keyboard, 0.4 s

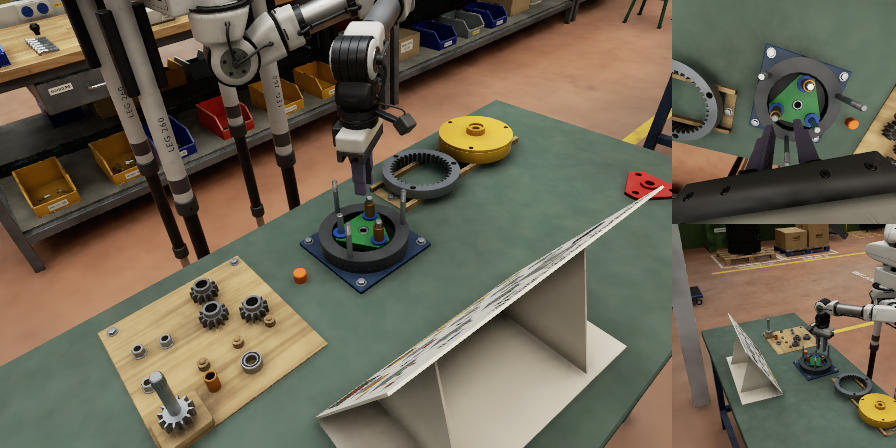R 13 468 690, 2 100 -1, -35 0 -94, 26. Base. Camera 591, -5 63 78, 100 8 0

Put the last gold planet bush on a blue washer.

> a50 r10 s70 q10 z5
